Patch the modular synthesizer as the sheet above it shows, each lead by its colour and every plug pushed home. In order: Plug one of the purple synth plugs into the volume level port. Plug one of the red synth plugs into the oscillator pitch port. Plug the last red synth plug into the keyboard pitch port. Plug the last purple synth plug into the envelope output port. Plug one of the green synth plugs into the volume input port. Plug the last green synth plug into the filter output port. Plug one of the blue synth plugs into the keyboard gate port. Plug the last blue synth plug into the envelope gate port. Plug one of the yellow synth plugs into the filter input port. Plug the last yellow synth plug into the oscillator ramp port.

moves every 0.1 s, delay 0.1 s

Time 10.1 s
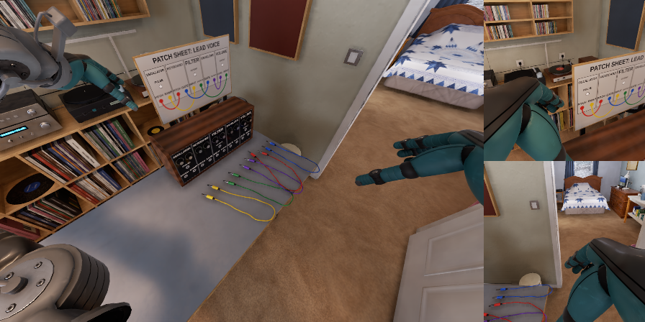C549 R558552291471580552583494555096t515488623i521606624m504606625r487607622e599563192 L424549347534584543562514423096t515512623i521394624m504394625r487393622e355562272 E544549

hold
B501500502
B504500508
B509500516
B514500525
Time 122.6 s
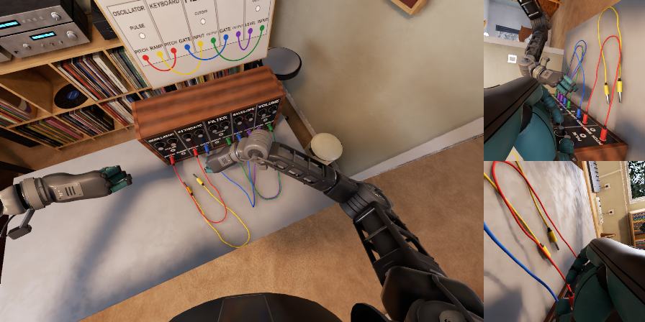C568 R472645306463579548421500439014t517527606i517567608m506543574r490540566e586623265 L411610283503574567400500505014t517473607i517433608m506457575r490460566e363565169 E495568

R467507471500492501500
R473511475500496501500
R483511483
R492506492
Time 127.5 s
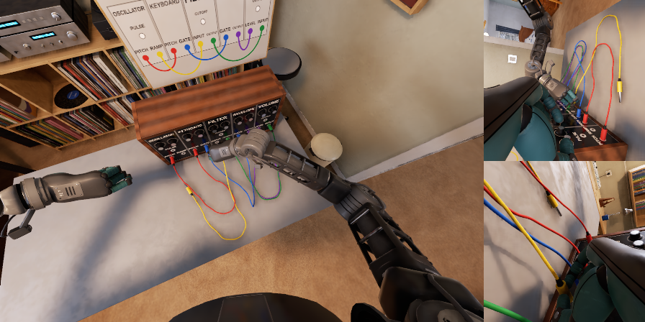C568 R476652320478581555407501463003t518533607i519558608m507545563r490543556e585625263 L411610283503574567400500505014t517473607i517433608m506457575r490460566e363565169 E495568

R498500505
R498500504
R499500504
R498500505
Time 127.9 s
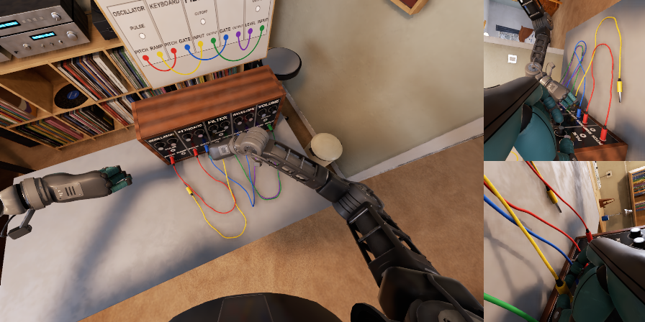C568 R476653322478580555408501462003t518533607i519558608m507545563r490543556e583624264 L411610283503574567400500505014t517473607i517433608m506457575r490460566e363565169 E495568

R498499507
R498499507
R498499506
R498499505t501506497r500501500
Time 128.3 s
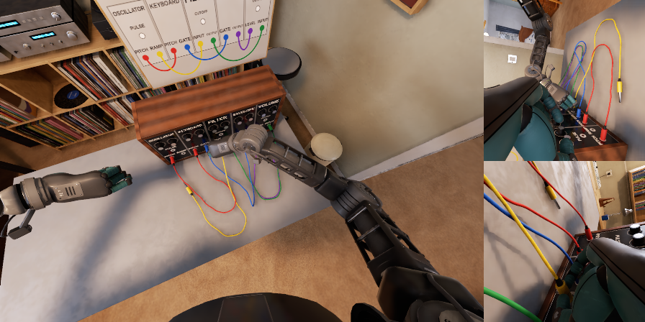C568 R475653325478581555408501462003t518533607i519558608m507545563r490543556e582624265 L411610283503574567400500505014t517473607i517433608m506457575r490460566e363565169 E495568

Rt500508496i501493496
Rt500509496i501492496
Rt500510495i501491495
Rt500508496i501492496
R500500501500502501500t500503499i501497499
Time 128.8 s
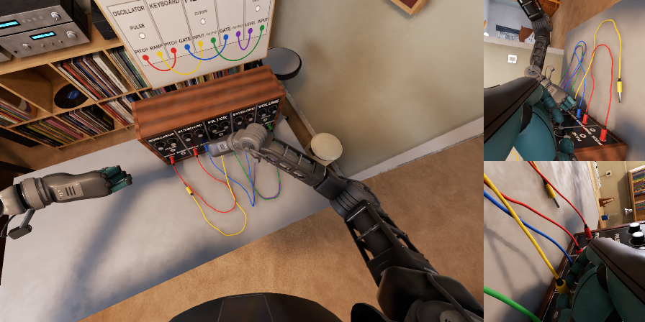C568 R475652325478580555408501462003t518533607i518558608m507545563r490543556e581624266 L411610283503574567400500505014t517473607i517433608m506457575r490460566e363565169 E495568

R500501500500503501500t500499500i500501500
R501501500t500497500i500503500
R501500499t500495500i499505500
R503500495i500504500
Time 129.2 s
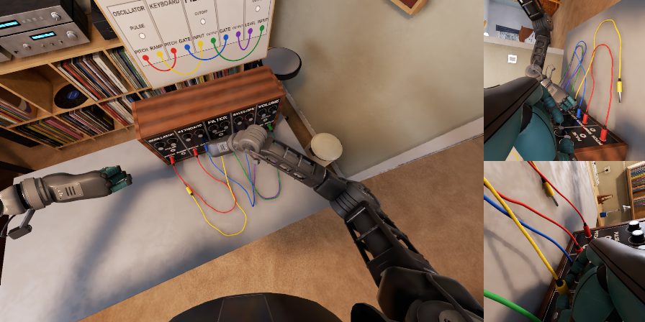C568 R475653325479580556407500464005t518532607i518559608m507545563r490543556e582624265 L411610283503574567400500505014t517473607i517433608m506457575r490460566e363565169 E495568

R504500491
R505501489t500498500
R504501489t499505500i500495500m500499512r500497510
R503500491
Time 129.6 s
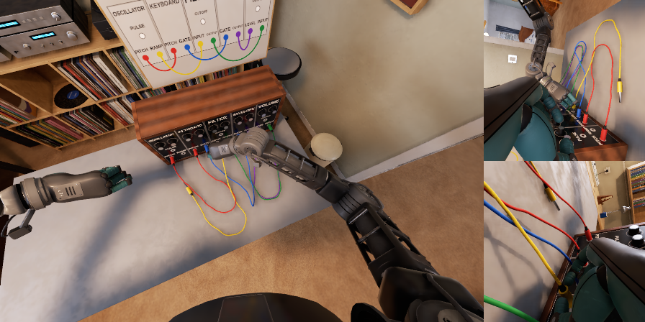C568 R476653322479580556407500464011t518528607i518563608m507545563r490543556e584625263 L411610283504574567400500505014t517473607i517433608m506457575r490460566e363565169 E495568

R502500494i500495500
Rt500503500i500495500
R499500499i501495500
Rt501503499i501495499
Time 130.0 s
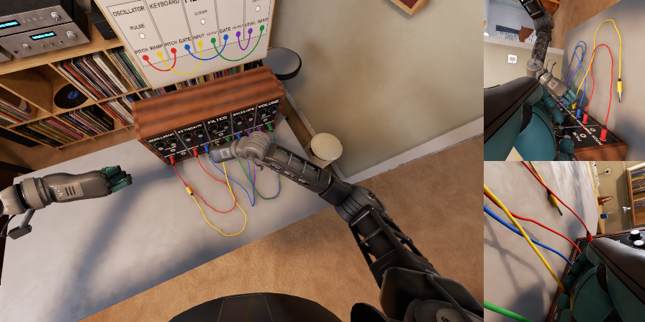C568 R477653320479580556407500464002t517534607i518557608m507543574r490540566e585626262 L411610283504574567400500505014t517473607i517433608m506457575r490460566e363565169 E495568

R498500501t500503499i500496499
R498499505t500499499i500499499
R497497510t500503498i501495498m500500499r500500499
R496497515t501508496i502492495m500500497r500500497
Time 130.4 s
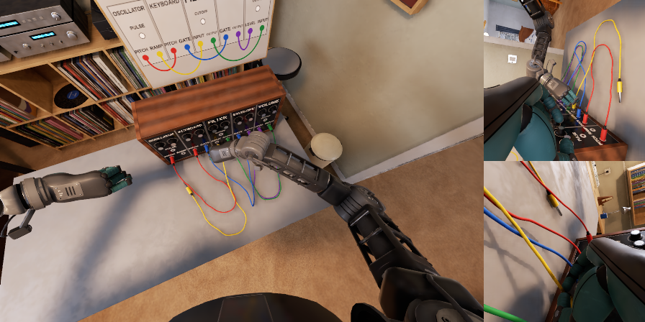C568 R476653320479580556407500464000t518535607i519554608m507544574r490540566e585626262 L411610283504574567400500505014t517473607i517433608m506457575r490460566e363565169 E495568

R495497516t500510495i502490494
R496496519m500500497r500500497
R496495520m500500497r500500497
R498495516m500500497
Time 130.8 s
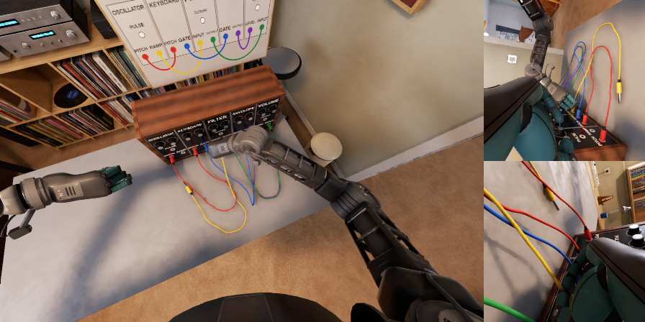C568 R475652324479581555407500464000t519534606i519553608m507544571r490540563e582624265 L411610283503574567400500505014t517473607i517433608m506457575r490460566e363565169 E495568

R499495514m500500497r500501497
R500497509
R500499503m500500497r500501497
R500500501
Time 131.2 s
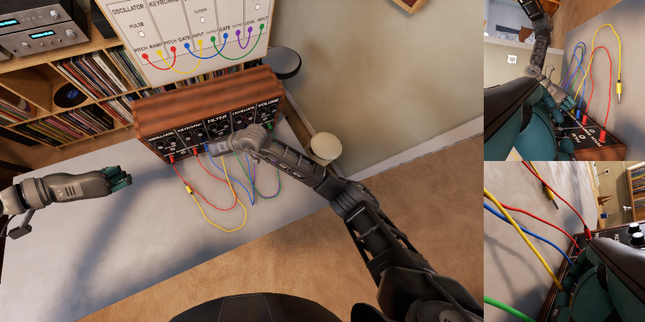C568 R475652325479581555407500464000t520534606i519553607m507544567r490541559e581624265 L411610283504574567400500505014t517473607i517433608m506457575r490460566e363565169 E495568

R501501499m500500498r500501498
R502501499t499506497i501496497m500500501r500500501
R502500500t499498499i499507499m500498504r500499505
R502499501t499492501i498514500m500500507r500498507
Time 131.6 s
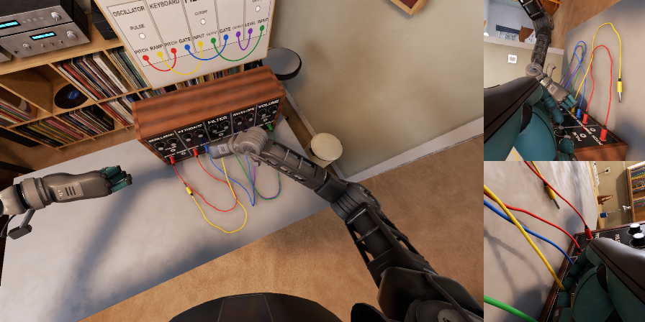C568 R475653324479580556407500464000t518535606i519553608m507544565r490542557e582625264 L411610283503574567400500505014t517473607i517433608m506457575r490460566e363565169 E495568

Rt500491502i498514501m499500506r500498507
Rt500494501i499508501m499501504r500499504
Rm500501503r500500502
hold
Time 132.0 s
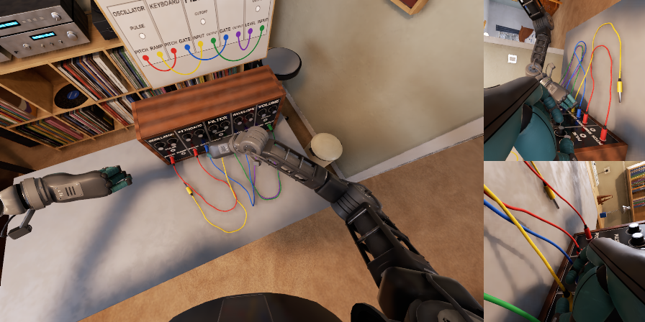C568 R475653324479580556407500464012t517528607i517567608m506543573r490540565e583625264 L411610283503574567400500505014t517473607i517433608m506457575r490460566e363565169 E495568

Rm500500501
R502499499t500498500e503497502
R503490494
R502481486
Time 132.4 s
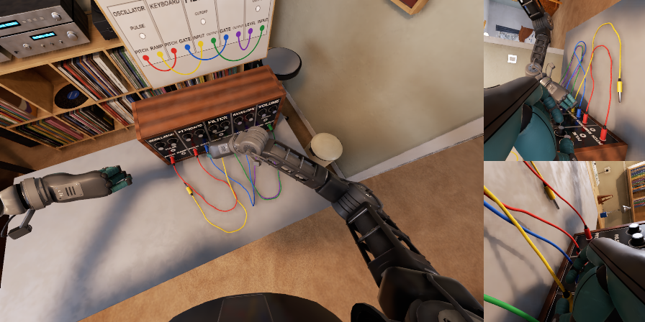C568 R476652324479580556407500464014t517527606i517568608m506544574r490540566e583625264 L411610283503574567400500505014t517473607i517433608m506457575r490460566e363565169 E495568

R492482476500497500500
R480489468500495500500t500501500
R472495463500493501500
R469498460500493501500
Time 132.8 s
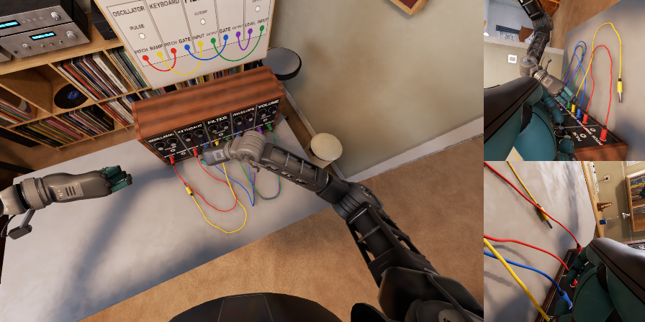C568 R471646313476580555408500460014t517526606i517568608m506544574r490540566e583625264 L411610283503574567400500505014t517473607i517433608m506457575r490460566e363565169 E495568

R467499460500492500500
R467499460501492500500
R467500460501493500500e478505499
R469503460500494500500
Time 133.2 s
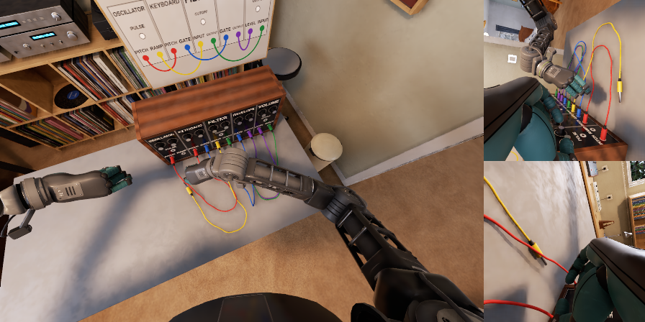C568 R457645296470579553413500450014t517527606i517568608m506544574r490540566e574628263 L411610283503574567400500505014t517473607i517433608m506457575r490460566e363565169 E495568

R474509466500496500500
R481513474
R490509485
R497503495
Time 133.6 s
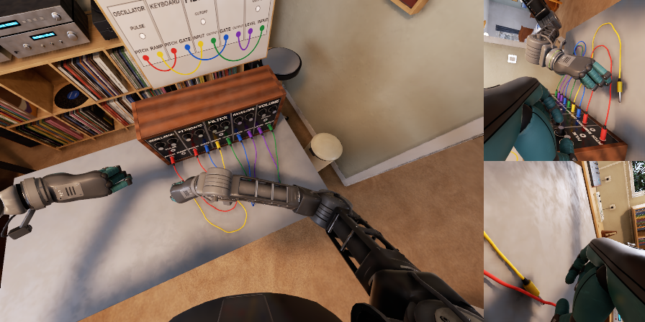C568 R446649282467580551416500446014t517527606i517568608m506544574r490540566e566631260 L411610283503574567400500505014t517473607i517433608m506457575r490460566e363565169 E495568

hold
hold
R496503497500497501500i500499499
R492507494500496501500t500503499i500496498m500500499r500500499
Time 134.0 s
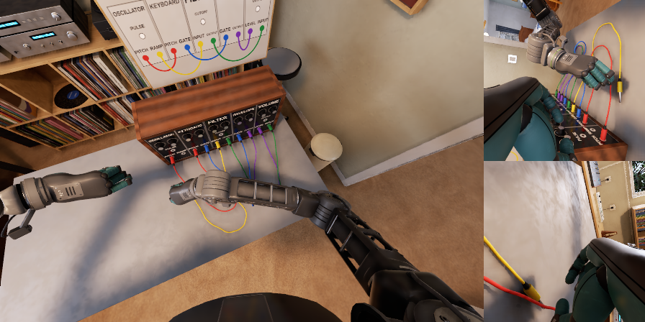C568 R446649282467580551416500446014t517527606i517568608m506544574r490540566e565632260 L411610283503574567400500505014t517473607i517433608m506457575r490460566e363565169 E495568

R493514495500497500500t500501500i500499500m500500499r501500500
R497521498t500504499i500496499m500500499r500500499
R500523500t500499501i500500501m500500501r500500501
R501521501t500501500i500498500m500500501
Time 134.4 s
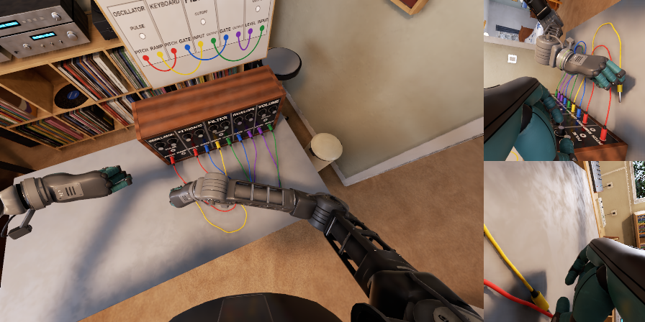C568 R444656280465579549418500442009t517530606i518564607m506543573r490540565e564633258 L411610283503574567400500505014t517473607i517433608m506457575r490460566e363565169 E495568

R503514503t500499500i500499500e506501499
R506509505t500499500i500501500e508499501
R506507505e507499500
R503509503e504501499
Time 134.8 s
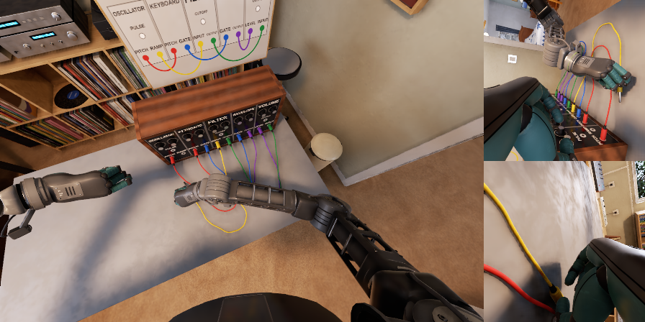C568 R445662282465579550418500443011t517529606i518565608m506543574r490540566e566633257 L411610283504574567400500505014t517473607i517433608m506457575r490460566e363565169 E495568

R499507503
R497504505t500504500i500495500
R497502505
R498502502t500504500i500495500
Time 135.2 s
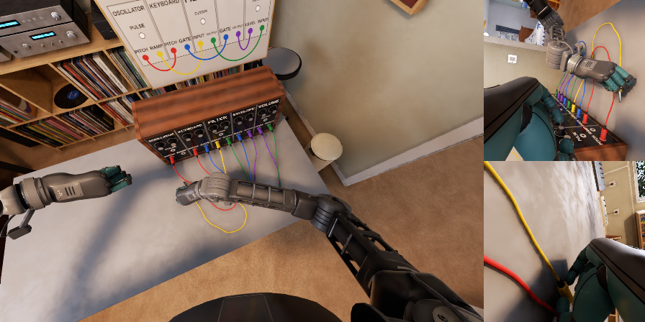C568 R445664283465579550418500443008t517530606i518563608m506543574r490540566e567633257 L411610283503574567400500505014t517473607i517433608m506457575r490460566e363565169 E495568

Ri500495500
Rt500502500i500495500
Rt500502500i500495500
Rt501501499i501497499r500500499
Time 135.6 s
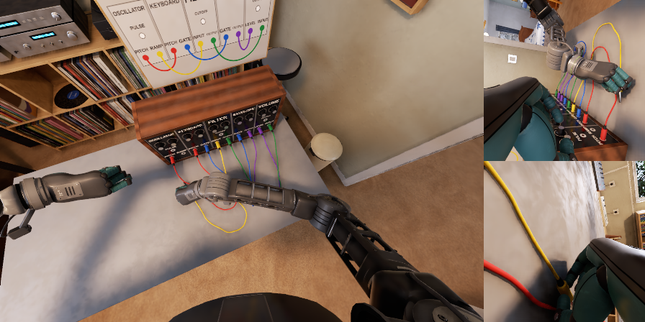C568 R445664283465579550418499442003t517533606i518559608m506543574r490540566e566633257 L411610283503574567400500505014t517473607i517433608m506457575r490460566e363565169 E495568

Rt501507497i501493496m500500497r500500497
Rt501511494i502488493
R501501500t501512494m500500497r500500497
Rm500500497r500500497
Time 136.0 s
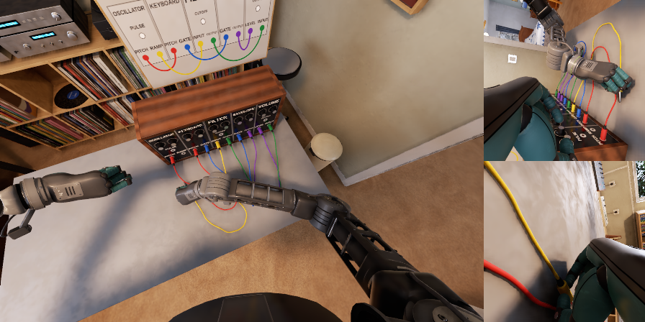C568 R445664283465579550418499442003t518533606i518558608m506543571r490540563e566633257 L411610283503574567400500505014t517473607i517433608m506457575r490460566e363565169 E495568

Rm500500497r500500497
Rm500500497r500500497
R501500499m500500497r500501497
R503497490
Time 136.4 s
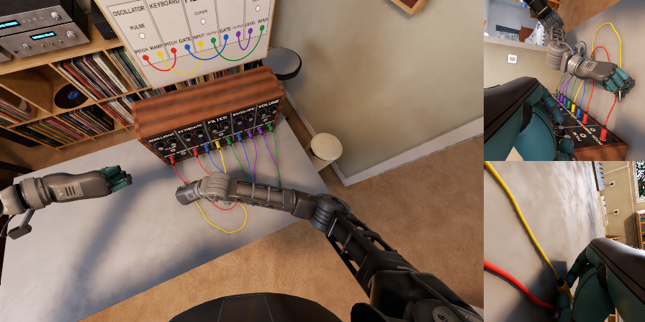C568 R445664283465579550418500443002t518534606i518558608m506543568r490540560e566633257 L411610283503574567400500505014t517473607i517433608m506457575r490460566e363565169 E495568

R504491482t501510495i502489494m500500497r500501498
R502478484500501501500t501506497i502492496m500500497r500501498
R500468494500503500500t500505498i501493497
R498466506499505500500m500501498r500501499e492494508
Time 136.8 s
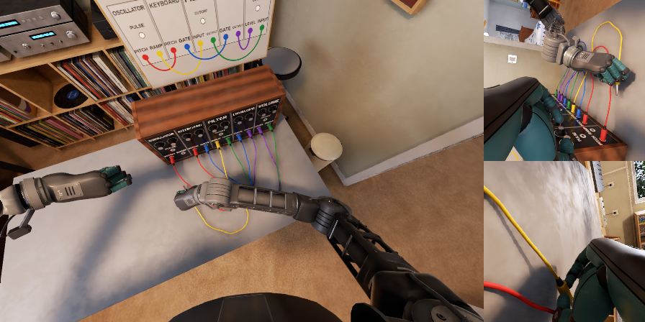C568 R446658278465579550418499443002t518534606i518558608m506544564r490542557e567634256 L411610283504574567400500505014t517473607i517433608m506457575r490460566e363565169 E495568

R497472515499506500500r500501499e491491511
R497485523499506499500m500501499
R496497528499506499500
R496503530499505499500
